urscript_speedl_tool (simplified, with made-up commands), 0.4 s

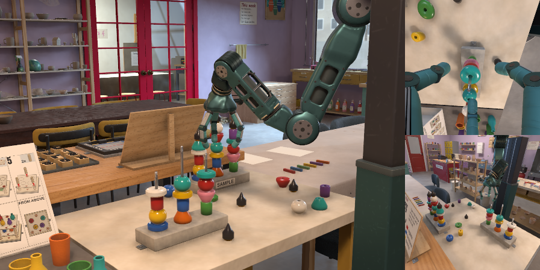R 44 289 1400, -5 100 1, 22 2 -98, 81, tips 0 -49 152, 42 24 152, -42 24 152. Base. Camera 549, 0 19 98, 100 1 0

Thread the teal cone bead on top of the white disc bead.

speedl(in_tool([0.214, -0.056, 0.079, 0.04, 0.01, 0.43]), a=5)
rq_move(109)
set_thumb([0.000, 0.000, 0.000])
set_index([0.000, 0.000, 0.000])
set_middle([0.000, 0.000, 0.000])
set_base([0.000, 0.000, 0.000])
